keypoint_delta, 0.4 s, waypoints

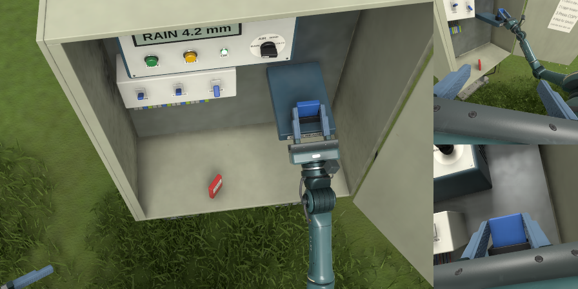R 177 981 615, -10 -46 88, 99 0 11, 53. L -332 931 183, 78 31 55, 57 3 -82, 110. Camera 1343, -4 88 48, 100 4 0

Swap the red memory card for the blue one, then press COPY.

R500501500482502499518502503 L500500500
